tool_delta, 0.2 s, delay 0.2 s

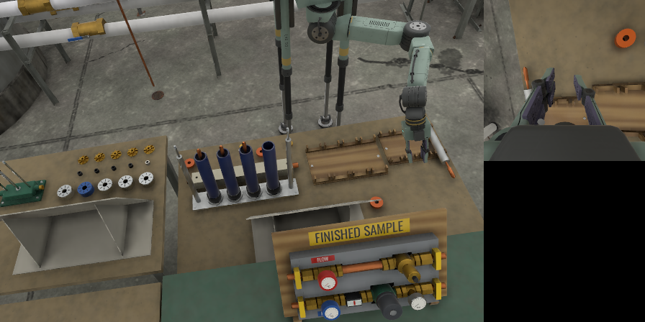R 482 1177 846, 16 94 -31, -99 17 0, 34. Base. Camera 2007, -11 79 60, 99 13 0

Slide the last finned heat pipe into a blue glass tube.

R489421562514475496500 B500500500
